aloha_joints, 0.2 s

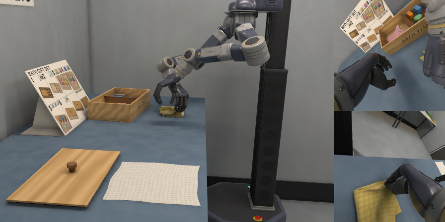R joints -24 50 -49 48 67 -85 -84, 354 166 36, 4 -9 -99, -76 64 -9, 0, tips 10 44 123, 21 47 125, 5 56 126, -13 47 122, -28 49 109. L joints 91 70 -113 115 37 -49 43, 416 313 108, 0 0 -100, -100 -1 0, 35, tips 15 -22 125, 21 -72 125, 4 -72 125, -13 -73 122, -27 -75 109. Torso joints 636. Base. Camera 268 1873 475, 9 -96 -26, -100 -10 2
[1.587, 1.228, -1.976, 2.014, 0.643, -0.856, 0.757, 0.37, 0.015, -0.022, 0.125, 0.021, -0.072, 0.125, 0.004, -0.072, 0.125, -0.013, -0.073, 0.122, -0.027, -0.075, 0.109, -0.410, 0.870, -0.847, 0.832, 1.170, -1.488, -1.470, 0.00, 0.010, 0.044, 0.123, 0.021, 0.047, 0.125, 0.005, 0.056, 0.126, -0.013, 0.047, 0.122, -0.028, 0.049, 0.109, 0.636, 0.000, 0.000, 0.000]

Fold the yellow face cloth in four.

[1.588, 1.228, -1.976, 2.013, 0.643, -0.856, 0.756, 0.37, 0.015, -0.021, 0.125, 0.021, -0.072, 0.125, 0.004, -0.072, 0.125, -0.013, -0.073, 0.122, -0.027, -0.075, 0.109, -0.413, 0.871, -0.846, 0.825, 1.171, -1.485, -1.472, 0.00, 0.020, 0.076, 0.106, 0.019, 0.028, 0.115, 0.005, 0.043, 0.120, -0.013, 0.047, 0.122, -0.028, 0.049, 0.109, 0.636, 0.000, 0.000, 0.000]
